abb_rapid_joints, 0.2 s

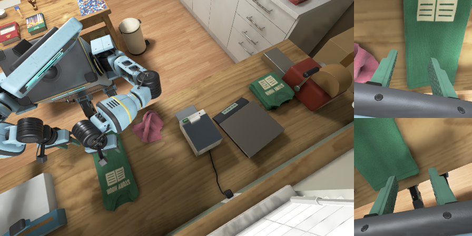R joints 144 23 -85 105 -69 95 -87, 443 -46 158, -2 4 -100, -16 -99 -4, 49. L joints 137 28 -81 90 100 -101 53, 547 121 157, 4 -4 -100, -19 -98 3, 49. Torso joints 279. Base. Camera 840 363 874, -40 10 -91, 39 92 -7
T_ROB_R: MoveAbsJ [143.7,22.7,-85.2,104.6,-69.0,94.8,-86.8], vmax, fine, tool0;
T_ROB_R: g_MoveTo 48.8;
T_ROB_L: MoveAbsJ [137.2,28.1,-81.4,90.1,100.3,-101.4,52.8], vmax, fine, tool0;
T_ROB_L: g_MoveTo 48.7;
Set_torso [278.6];
Set_base [0.0,0.0,0.0];

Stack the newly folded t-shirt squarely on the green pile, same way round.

T_ROB_R: MoveAbsJ [143.6,23.0,-85.6,103.7,-68.9,94.0,-82.0], vmax, fine, tool0;
T_ROB_R: g_MoveTo 53.8;
T_ROB_L: MoveAbsJ [136.4,28.5,-80.6,90.1,99.8,-101.2,46.0], vmax, fine, tool0;
T_ROB_L: g_MoveTo 53.7;
Set_base [-0.1,-0.2,0.0];
